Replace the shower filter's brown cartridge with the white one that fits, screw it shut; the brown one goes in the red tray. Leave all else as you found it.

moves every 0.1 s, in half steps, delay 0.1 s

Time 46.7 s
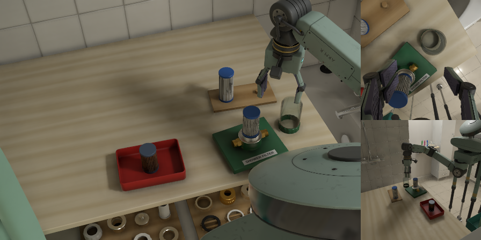C546 R553716480499600500591501459080e602683409

R549542532
R522522514
hold
hold
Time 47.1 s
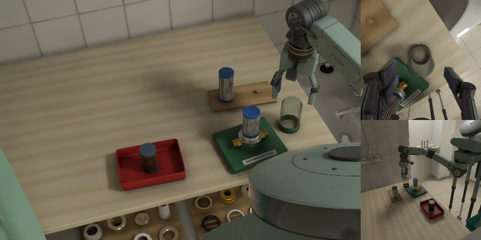C546 R559722484500600500591500459080e603687409

R500500500
R500518500
R500548500
R500574500
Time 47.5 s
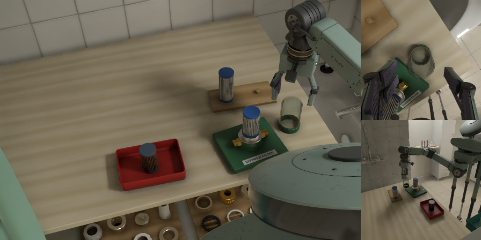C546 R559726484500600500591500459080e604689409

R500582500
R500568500500500500488
R500550500
R500528500500500500460
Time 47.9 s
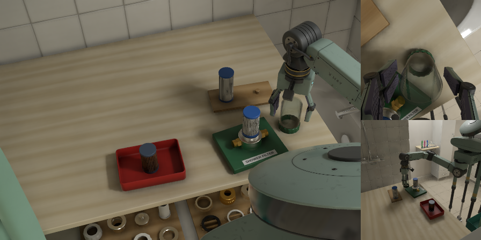C546 R559741484500600500591500459074e607696409

R500510500500500500460
R500500500500500500460
R500498500500500500460
R500500500500500500490
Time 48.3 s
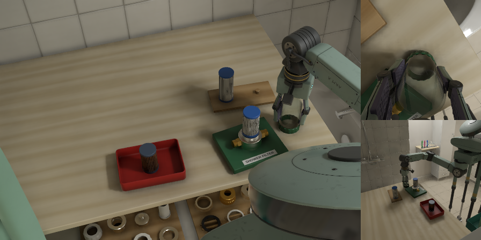C546 R559742484500600500591500459055e607696409

R500500500500500500490
R500500500500500500490
hold
R500482500500498500500
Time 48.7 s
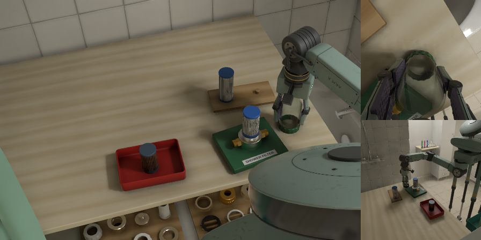C546 R559742484500600500591500459054e607696409

R500454500500496500500
R498426498500486500500
R494408497500472500500
R487402494500460500500
